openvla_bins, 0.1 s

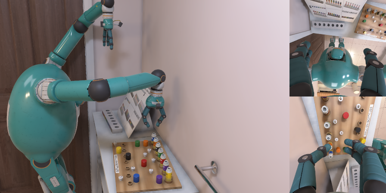R 39 132 1269, -9 95 30, -98 -3 -20, 32, tips 0 -25 146, 12 24 147, -12 24 147. L -207 -294 1485, -2 95 32, 33 31 -89, 126, tips 0 75 145, 12 -74 147, -12 -74 147. Base. Camera 723, 3 -95 -32

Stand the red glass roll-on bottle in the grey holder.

137 145 121 128 128 128 66 128 128 128 128 128 128 128 128 128 128 128 128 128 128 128 255 128 128 128 128 128 128 128 128 128 128 128 128
